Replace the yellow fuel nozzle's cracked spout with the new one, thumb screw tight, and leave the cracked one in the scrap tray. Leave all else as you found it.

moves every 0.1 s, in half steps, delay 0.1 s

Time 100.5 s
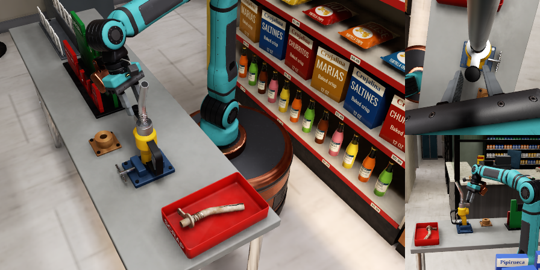C543 R452694484531594486459499409038

R503498503500394500500
R503496505500422500479
R502496504500474498500
R502498504500526500500
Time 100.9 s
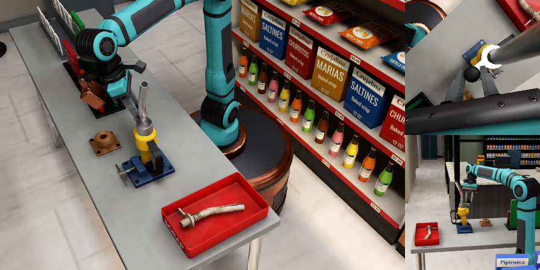C543 R452694484534594503511500401026

R502498502500576500500
R502498500500606500500
R500498500500622500500
R500498500500626500500
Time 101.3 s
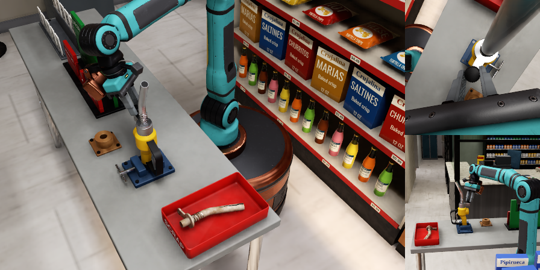C543 R452694484529594484453499412026

R500498500500624500500
R498498501500620500500
R499498502500614500500
R499498502500608500500
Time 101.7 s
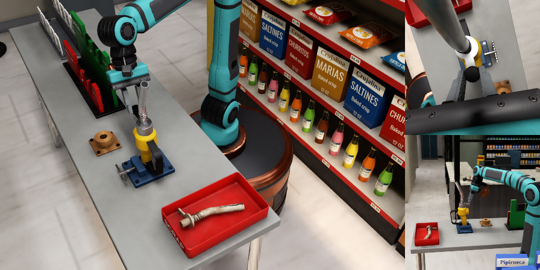C543 R452694483509594468404499472026

R499498502500600500500
R500498502500586500500
R500496502498564500500
R500496502498536500500
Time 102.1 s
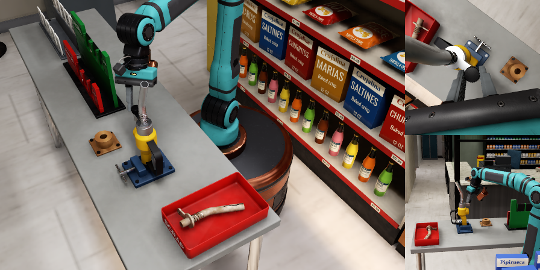C543 R452694484490594468404499529026

hold
hold
hold
R501496502500478500511
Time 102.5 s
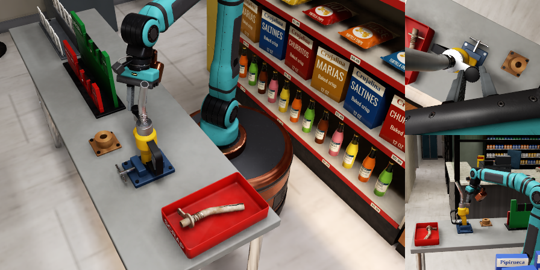C543 R452694484488594469406499534026

R501498502500452500500
R503498501500424500500
R504498501500410500500
R504498502498398500500
